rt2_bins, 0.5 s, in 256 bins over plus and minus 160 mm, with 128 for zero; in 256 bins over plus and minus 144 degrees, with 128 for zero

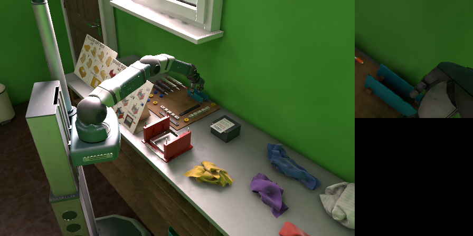R 662 494 944, -8 14 -99, 90 43 -1, 24, tips 15 19 125, 15 71 126, 6 43 74. Base. Camera 131 -979 1890, 22 78 -59, 97 -25 2

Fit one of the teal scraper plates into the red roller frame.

0 133 145 128 129 128 128 244 128 135 127 128 122 127 128 128 127 128 128 128
